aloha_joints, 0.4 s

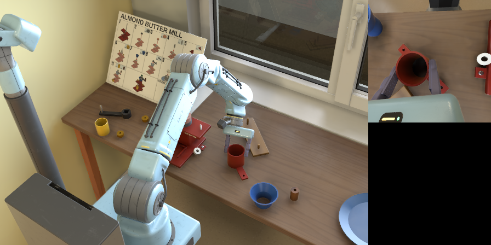R joints -13 63 -16 85 -24 93 -45, 514 2 56, -68 -19 -71, -27 96 0, 60. Torso joints 497. Camera -475 -620 1295, 56 46 -68, 58 -81 -7
[-0.235, 1.091, -0.281, 1.482, -0.421, 1.623, -0.791, 0.84, 0.497]

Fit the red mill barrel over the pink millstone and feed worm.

[-0.247, 1.030, -0.285, 1.489, -0.471, 1.693, -0.822, 0.70, 0.497]
